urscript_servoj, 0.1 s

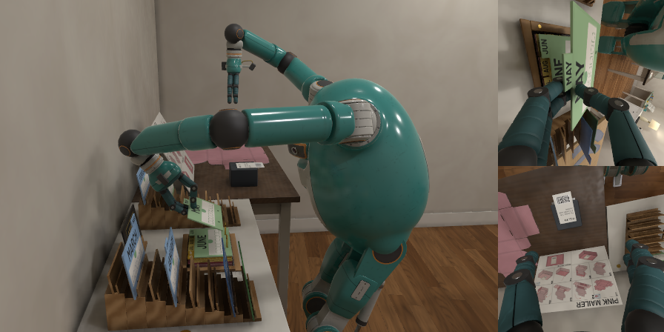R joints 107 95 -58 109 116 -110 -45, 386 -343 368, 1 0 -100, 0 100 0, 126, tips 0 -75 146, 12 74 147, -12 74 147. L joints 98 50 -88 62 -54 108 -140, 465 217 140, -64 -9 -76, -76 -10 65, 0, tips 0 -1 142, 12 -14 149, -12 -13 149. Torso joints 451. Base. Camera 285 1313 576, 2 -96 -28, -100 -3 1
servoj([1.8627, 1.6603, -1.0091, 1.9035, 2.0180, -1.9199, -0.7834]) # right
rq_move(0) # right
set_thumb([0.000, -0.075, 0.146]) # right
set_index([0.012, 0.074, 0.147]) # right
set_middle([-0.012, 0.074, 0.147]) # right
servoj([1.7165, 0.8712, -1.5413, 1.0795, -0.9475, 1.8788, -2.4423]) # left
rq_move(255) # left
set_thumb([0.000, -0.001, 0.142]) # left
set_index([0.012, -0.014, 0.149]) # left
set_middle([-0.012, -0.013, 0.149]) # left
set_torso([0.451])
set_base([0.000, 0.000, 0.0000])

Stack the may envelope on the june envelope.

servoj([1.8627, 1.6615, -1.0087, 1.9045, 2.0192, -1.9198, -0.7834]) # right
servoj([1.6662, 0.7853, -1.5633, 0.8675, -0.9659, 1.9655, -2.5712]) # left
set_thumb([0.000, -0.009, 0.138]) # left
set_index([0.012, -0.001, 0.145]) # left
set_middle([-0.012, 0.000, 0.145]) # left
